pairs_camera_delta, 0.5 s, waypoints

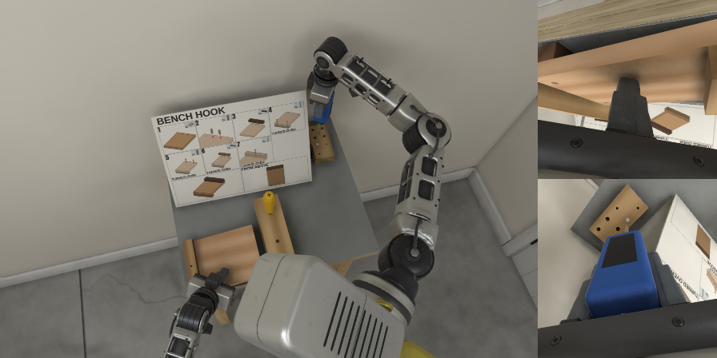R 145 -198 1235, 1 44 90, -36 84 -41, 42. L -122 255 1222, 25 -31 92, -94 -31 15, 0. Base. Camera 1253, 0 -44 -90

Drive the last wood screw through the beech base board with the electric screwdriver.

R: position x=+0 y=+14 z=+24 grip=-10 | L: position x=+1 y=+3 z=+5 rotation rx=-0.9 ry=-0.1 rz=-0.1 grip=+1 | base forward=+0 left=+0 turn_left=+0.0
